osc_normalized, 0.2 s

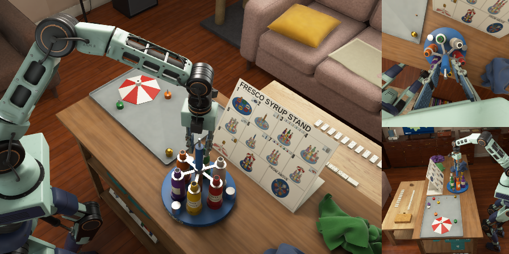R 575 -47 269, 0 -1 -100, 89 -46 0, 37. Base. Camera 376 -715 1184, 16 63 -76, 97 -26 -1

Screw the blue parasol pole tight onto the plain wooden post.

[0.006, 0.002, -0.001, -0.005, -0.001, 0.628, 0.47, 0.000, 0.000, 0.000]
